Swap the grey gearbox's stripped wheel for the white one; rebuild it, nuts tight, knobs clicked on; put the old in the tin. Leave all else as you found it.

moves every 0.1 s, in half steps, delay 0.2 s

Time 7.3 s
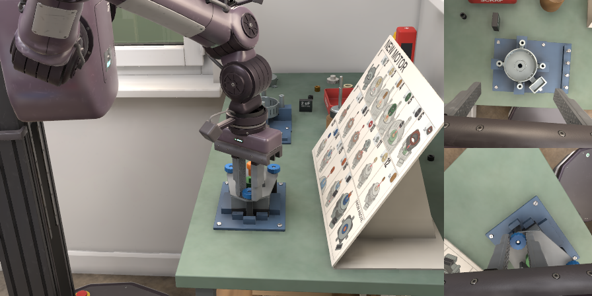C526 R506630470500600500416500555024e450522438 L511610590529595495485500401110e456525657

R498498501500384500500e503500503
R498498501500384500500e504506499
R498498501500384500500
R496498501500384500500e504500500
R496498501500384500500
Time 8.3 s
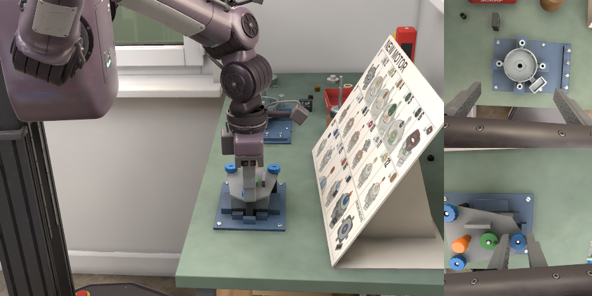C526 R507630471500600500509500400024e450521439 L511610590529595495485500401110e456525657

R497498499500384500500e504502500
R497498499500384500500e504498505
R497498499500384500500e505502502
R497498499500384500500
R497498499500384500500e504502500
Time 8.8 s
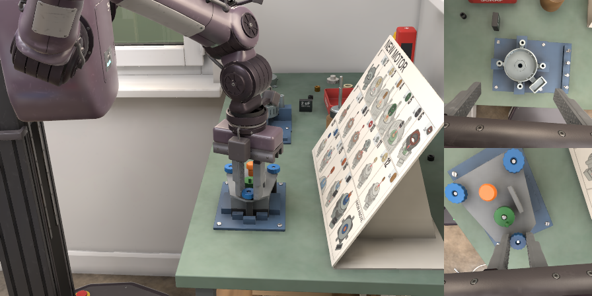C526 R507630471500600500593500464024e450521438 L511610591529595495485500401110e456525657

R497498499500392500510
R499498498500434500506
Re505500502
hold
hold
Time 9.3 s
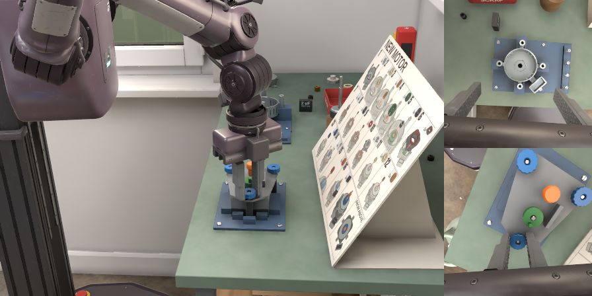C526 R506630471500600500588500547024e450521439 L511610591529595495485500401110e456525657

R498498501
hold
hold
hold
hold
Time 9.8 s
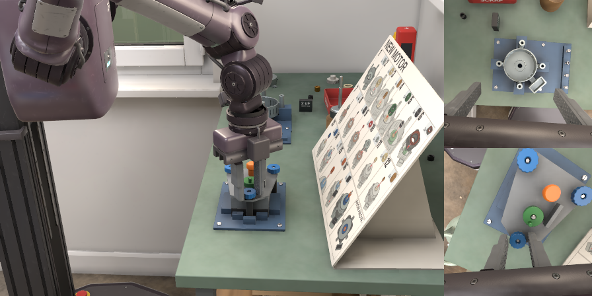C526 R507630470500600500589500546030e450521439 L511610590529595495485500401110e456525657

R498500501500548500500
R498500501500598500500
R498498501500614500500
R497498499499616498500
R498498501499616498500
R496498501500616500500e506524487
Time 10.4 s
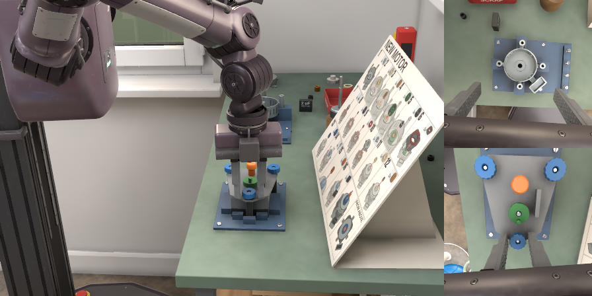C526 R506630470499600500599501489030e450524436 L511610590529595495485500401110e456525657

R498498501500616500500
R498500501500616500500
R498498501500614500500
R498498501500614500500
R498498501500616500500
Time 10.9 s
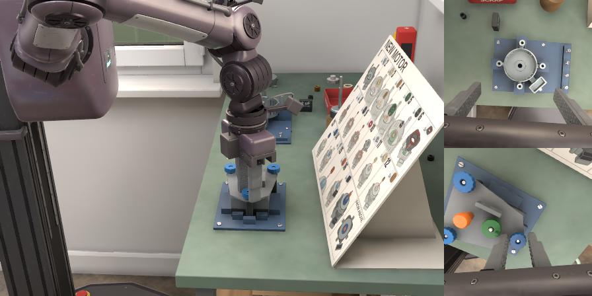C526 R506630470500600500533500406030e450530432 L511610590529595495485500401110e456525657

R498500501500616500500e505520492
R498498501499616498500
R498498501500616500500
R498498501500614500500
R498498501500616500500
